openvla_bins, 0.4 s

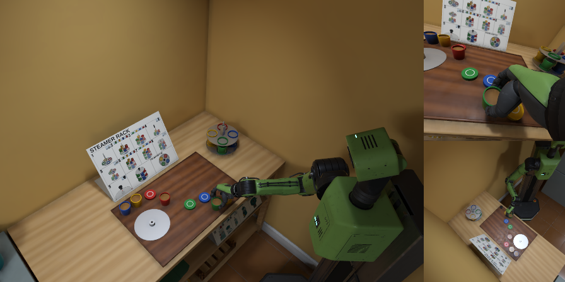R 25 295 1449, -33 79 51, -52 -61 61, 45, tips 15 18 124, 24 77 125, 6 78 125, -10 41 58. Base. Camera 1259, 4 -73 -69

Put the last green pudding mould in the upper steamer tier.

122 94 126 126 154 153 81 128 128 128 128 128 128 128 128 128 128 129 127 128 128 128
